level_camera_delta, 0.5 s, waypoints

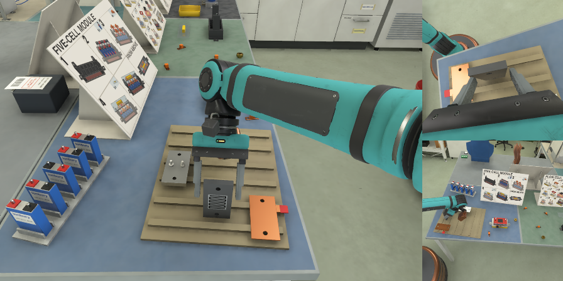R 24 467 384, -4 80 -60, -100 0 6, 72. Base. Camera 541, 1 65 76, 100 -2 0

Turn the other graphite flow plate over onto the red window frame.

R500500500496500500473 B500500500
